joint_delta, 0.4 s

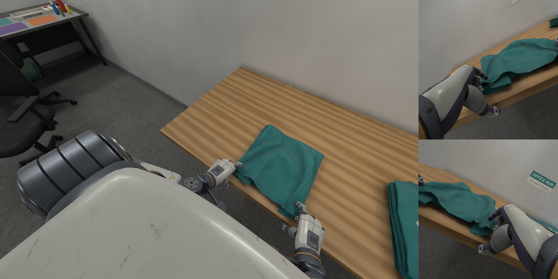R joints 18 53 -84 132 -47 -67 105, 366 -109 19, 46 27 -84, 87 1 48, 48, tips 15 4 125, 15 89 126, 6 44 74, -10 40 66, -21 39 59. L joints -3 51 -60 133 -45 -57 95, 366 124 17, 44 -25 -86, -89 -1 -46, 54, tips 15 1 124, 15 -94 125, 6 -43 75, -10 -40 66, -21 -39 59. Torso joints 708. Base. Head 39 54. Camera 107 45 610, 46 37 -81, 63 -78 0

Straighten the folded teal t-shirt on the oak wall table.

R505497505490536511496504t500498500i500503500m501500501r500501501l500500501 L509496500490539502488501t500501500i500499500m500500499r500500500l500500500 B500500500
